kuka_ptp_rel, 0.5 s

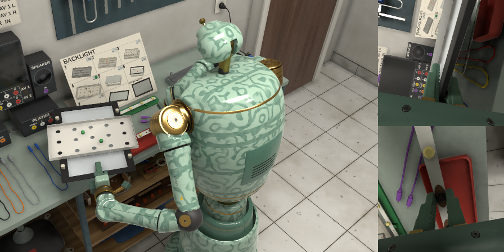R joints 86 8 -101 113 87 -110 54, 401 23 60, 31 0 -95, -95 0 -31, 17. L joints -36 10 45 115 151 -66 8, 302 412 112, 93 -37 0, 0 1 -100, 7. Torso joints 234. Base. Camera -702 888 1314, 55 -50 -67, -63 -77 6

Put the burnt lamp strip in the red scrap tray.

R: PTP_REL {A1 -0.01, A2 0.06, A3 0.00, A4 0.06, A5 -0.03, A6 0.02, A7 -0.01}
R: GRIP(0.0)
L: PTP_REL {A1 -0.02, A2 -0.03, A3 -0.01, A4 0.08, A5 -0.05, A6 0.04, A7 0.00}
L: GRIP(0.0)
SET_base({forward 0.0, left 20.8, turn_left 0.00})
